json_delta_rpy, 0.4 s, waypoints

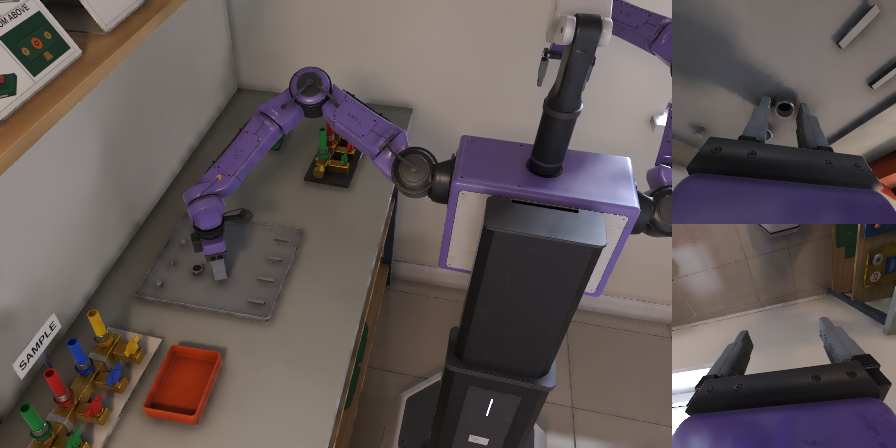R 544 -59 291, 0 0 -100, 0 100 0, 94. L -72 677 29, 0 0 -100, -84 -54 0, 38. Base. Camera -910 156 1046, 71 19 -68, 26 -97 -1

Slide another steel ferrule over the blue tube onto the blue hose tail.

{"right": {"position": {"x": 0.3, "y": -0.9, "z": -0.4}}, "left": {"position": {"x": 0.2, "y": -0.4, "z": -8.9}, "rotation": {"roll": 0.5, "pitch": -0.1, "yaw": -0.3}}, "base": {"forward": 0.7, "left": 0.0, "turn_left": -0.1}}
